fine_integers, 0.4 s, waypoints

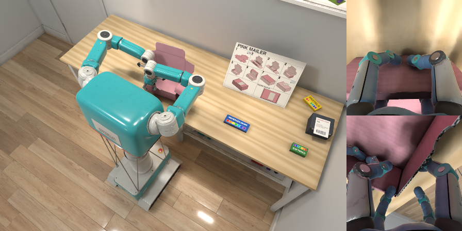R 337 89 69, 6 24 -97, -98 20 -1, 53, tips 0 -33 123, 32 0 123, 0 33 123, -30 0 123. L 413 140 25, 0 1 -100, 62 78 1, 13, tips 0 15 118, 15 0 118, 0 -12 116, -11 0 116. Base. Camera -380 -684 1322, 41 34 -84, 58 -82 -5
33724,8870,6880,-18581,22718,2158,5283,0,-3312,12336,3223,0,12321,0,3311,12342,-2987,0,12261,41306,13950,2479,-10365,-29651,-104,1301,0,1453,11779,1469,0,11794,0,-1188,11645,-1092,0,11646,0,0,0

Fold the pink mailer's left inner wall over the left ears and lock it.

33840,8706,7680,-18611,22779,2073,5280,0,-3300,12328,3308,0,12365,0,3319,12336,-4228,0,12494,41252,13983,2073,-10517,-29583,-113,0,0,1,10807,-1026,0,10001,0,885,10170,991,0,10059,4,-3,7
